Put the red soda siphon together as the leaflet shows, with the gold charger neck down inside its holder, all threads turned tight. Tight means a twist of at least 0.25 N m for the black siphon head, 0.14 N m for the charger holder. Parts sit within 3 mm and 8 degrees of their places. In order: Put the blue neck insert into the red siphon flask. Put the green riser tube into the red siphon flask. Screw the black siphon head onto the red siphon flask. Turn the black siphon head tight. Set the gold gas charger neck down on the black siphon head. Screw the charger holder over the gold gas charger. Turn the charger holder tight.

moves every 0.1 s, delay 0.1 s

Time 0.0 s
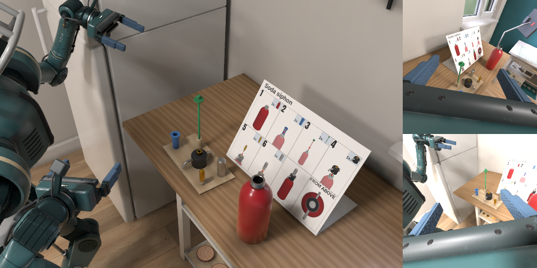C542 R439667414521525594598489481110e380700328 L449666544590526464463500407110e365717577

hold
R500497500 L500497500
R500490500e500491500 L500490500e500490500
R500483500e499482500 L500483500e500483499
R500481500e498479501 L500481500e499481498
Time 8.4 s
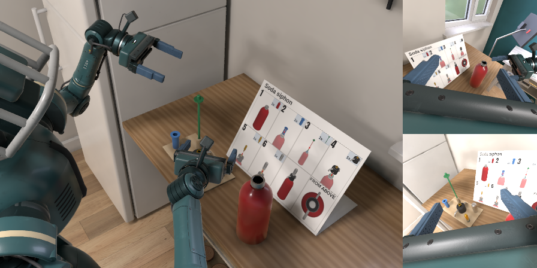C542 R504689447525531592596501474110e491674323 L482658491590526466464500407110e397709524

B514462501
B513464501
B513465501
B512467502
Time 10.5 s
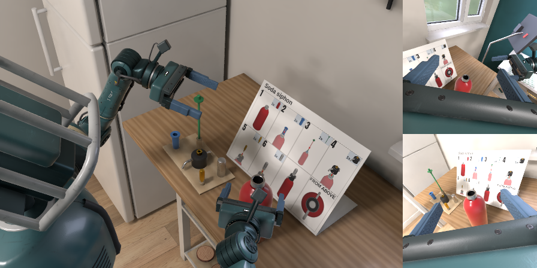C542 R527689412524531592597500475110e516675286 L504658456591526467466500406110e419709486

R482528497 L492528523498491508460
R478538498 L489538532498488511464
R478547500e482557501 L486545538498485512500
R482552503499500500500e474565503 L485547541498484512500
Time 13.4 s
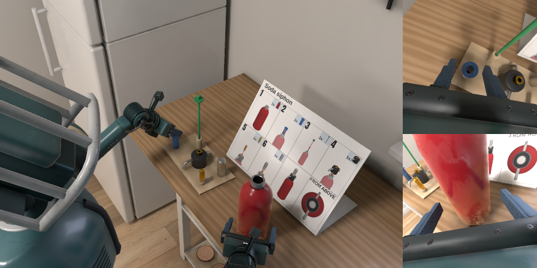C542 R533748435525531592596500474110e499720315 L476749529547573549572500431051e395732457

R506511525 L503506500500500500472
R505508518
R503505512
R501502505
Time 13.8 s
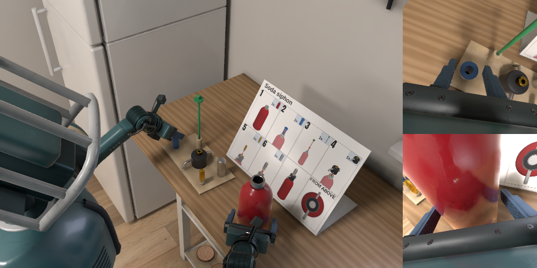C542 R535752444525531592596500474110e500718323 L478751530547573549572500431051e396732457

L500500500
hold
R500500500499500499470
hold
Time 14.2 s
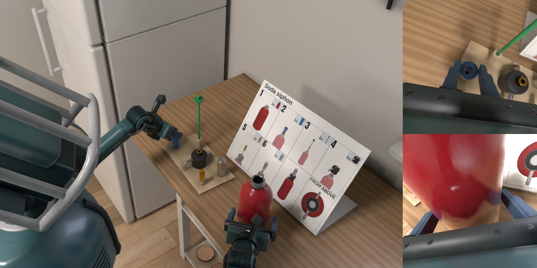C542 R535752445525531592596500473110e500717325 L478751530547573549572500431033e396732457

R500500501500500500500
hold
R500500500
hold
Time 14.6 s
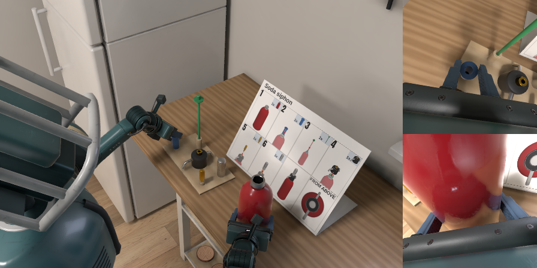C542 R535752445525531592596500473092e500717325 L478751529547573549572500431033e396732457

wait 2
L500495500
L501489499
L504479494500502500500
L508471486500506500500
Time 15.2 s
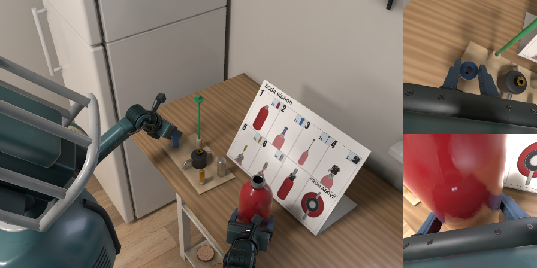C542 R535752445525531592596500473092e500717325 L478748529547573549572500430033e396731459

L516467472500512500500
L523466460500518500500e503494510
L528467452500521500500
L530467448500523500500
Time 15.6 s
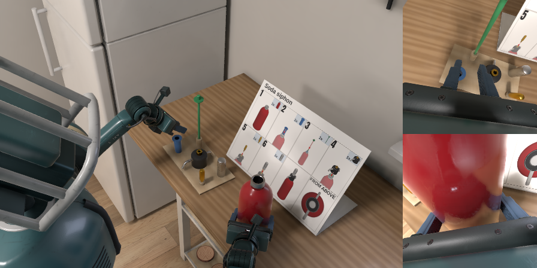C542 R535752445525531592596500473092e500717325 L485734516556573539557500418023e397729463

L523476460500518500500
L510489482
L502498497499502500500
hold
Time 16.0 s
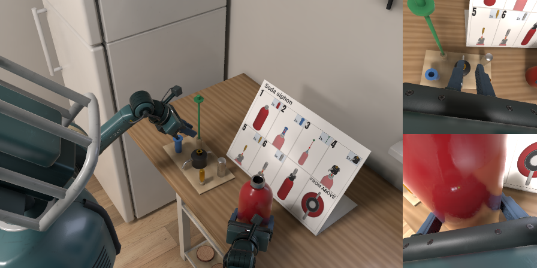C542 R535752445525531592596500473092e499717325 L492726503563573528540501408023e399727467

hold
L496505505500499500538
L492511512
L485521522500498500500
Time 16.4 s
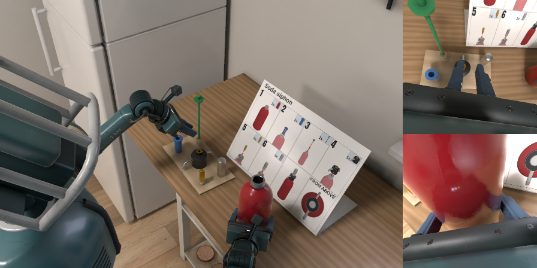C542 R535752445525531592596500473092e499717325 L491727505562573528541500409029e398727466

L479528530500496500500
L476532533500496500500
L477531532500496500500
L482524525500497500500
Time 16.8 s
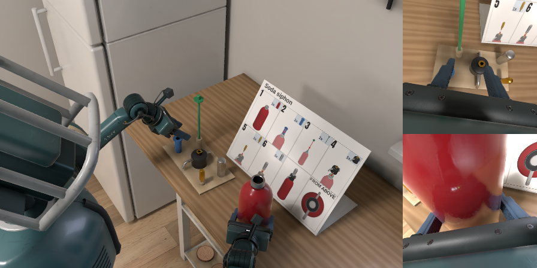C542 R535752445525531592596500473092e500717325 L484737515561573530544500410060e393728462

L488515517500498500500
L495507509
L498503503500499500500
L500500500
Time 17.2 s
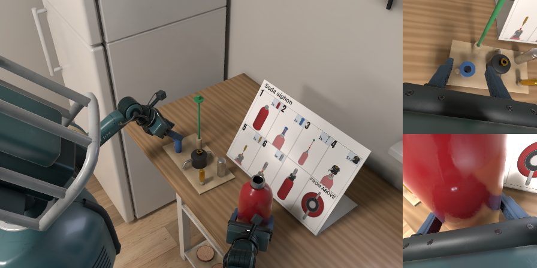C542 R535752445525531592596500473092e499717325 L479745523560573532547500412061e390728461

hold
hold
hold
L501502500500500500490
L502506501
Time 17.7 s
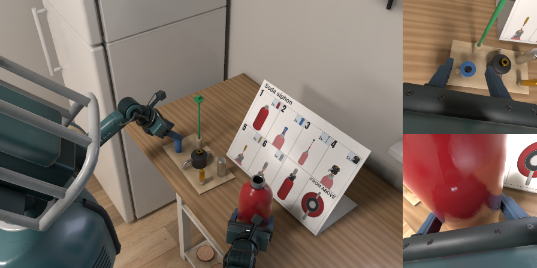C542 R535752445525531592596500473092e499717325 L479745523560573532547500412061e391728461

L503511501
L504514502
L504513502
L503508501
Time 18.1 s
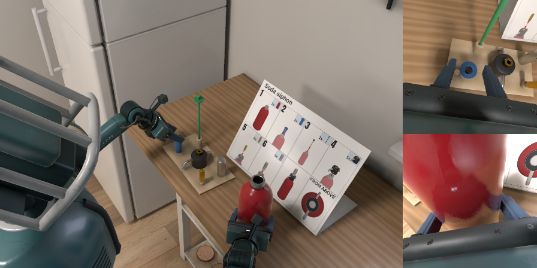C542 R535752445525531592596500473092e499717325 L480749524560573532547500412051e391728460

L501504500
hold
hold
L500500500500500500472
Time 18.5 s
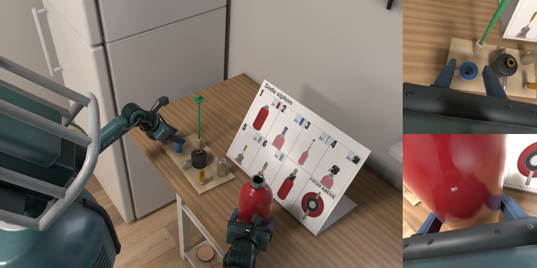C542 R535752445525531592596500473092e499717325 L480751524560573532547500412051e392729460

hold
hold
hold
hold
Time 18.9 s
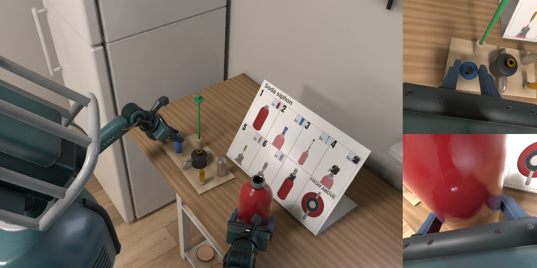C542 R535752445525531592596500473092e499717325 L480751524560573532547500412034e392729460

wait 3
L500495500
L501489499
L503480493500501500500
L507472486500503500500
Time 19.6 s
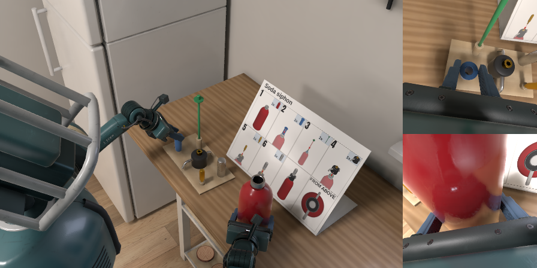C542 R535752445525531592596500473092e499717325 L481746523560573532547500412034e392728461

L514467473500507500500e505497508
L521466461500510500500e508497509
L524467453500512501500e511496511
L526466450500513500500
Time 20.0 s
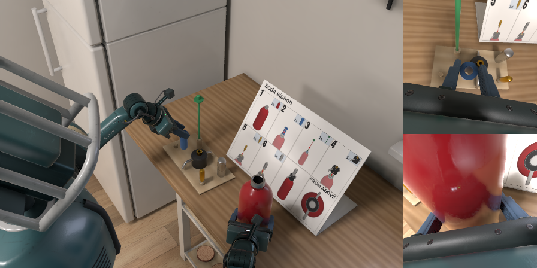C542 R535752445525531592596500473092e499717325 L489732508564573524535500406034e395727465

L527467448499513500500
L527467448499513500500
L526467448500513500500
L526467448500513500500e535490519
